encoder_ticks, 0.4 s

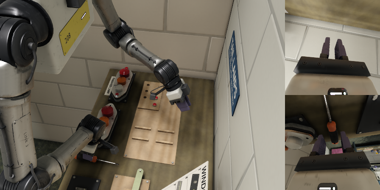R joints -1 25 -77 101 -164 79 75, 73 -66 56, -21 1 -98, -1 -100 0, 44. L joints 4 25 -40 107 6 -67 -139, 426 138 187, 51 -13 -85, 10 99 -9, 18. Torso joints 693. Camera 423 -656 1010, -15 70 -70, 98 20 -1
2031,2336,1173,3196,185,2941,2903,44,2097,2330,1597,3268,2116,1291,466,18,693

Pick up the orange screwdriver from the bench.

2031,2311,1173,3106,184,2881,2886,44,2097,2330,1597,3268,2116,1291,466,18,693
